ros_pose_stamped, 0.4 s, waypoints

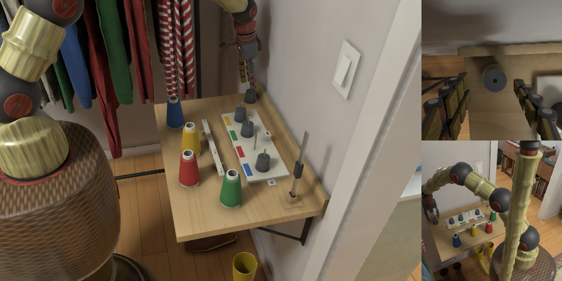R 758 257 79, 14 -2 -99, -16 -99 -1, 62. Base. Camera 221 -722 786, 27 69 -67, 93 -37 0
pose: {position: {x: 0.7582, y: 0.2571, z: 0.0788}, orientation: {x: 0.994, y: -0.079, z: 0.072, w: 0.003}}
gripper: {position: 0.0619}
base: {forward: 0.0000, left: 0.0000, turn_left: 0.000}

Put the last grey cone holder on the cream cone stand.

pose: {position: {x: 0.7609, y: 0.2513, z: 0.0316}, orientation: {x: 0.994, y: -0.080, z: 0.075, w: 0.001}}
base: {forward: 0.0002, left: 0.0001, turn_left: 0.000}
